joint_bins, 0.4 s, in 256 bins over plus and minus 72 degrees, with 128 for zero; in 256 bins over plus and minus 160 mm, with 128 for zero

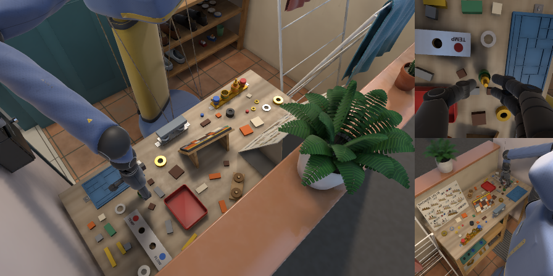R joints 94 103 -117 98 -69 -3 -67, 348 -846 79, -4 3 -100, -88 48 6, 30, tips 0 -27 177, 15 25 178, -15 25 178. Torso joints 810. Base. Camera 722 -1112 1009, -19 51 -84, 93 36 1

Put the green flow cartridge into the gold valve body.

126 126 124 126 134 129 128 31 128 134 128 128 123 128 128 124 128 128 128 128 128
